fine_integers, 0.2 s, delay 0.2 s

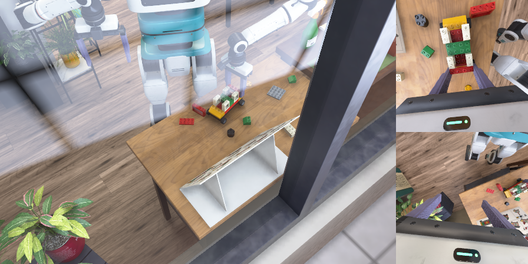R 376 -227 372, 0 0 -100, 0 100 0, 128. L 302 241 69, 1 0 -100, -72 -69 0, 63. Base. Camera 1349 43 1215, -59 1 -81, 9 99 -5
37640,-22664,37218,4,31413,7,12800,30201,24127,6875,28872,-12380,93,6288,0,0,0

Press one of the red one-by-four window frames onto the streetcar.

37646,-22656,37200,2,31415,4,12800,30201,24125,6875,28882,-12387,75,7788,0,-8,-3
